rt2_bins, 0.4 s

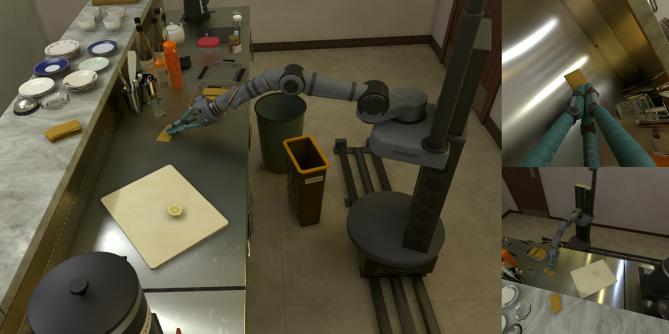R 902 324 799, 81 40 -43, 39 20 90, 2. Base. Camera 23 1463 1807, 32 -68 -66, -92 -38 -5

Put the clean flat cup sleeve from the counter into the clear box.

0 111 128 128 127 131 128 255 128 128 128
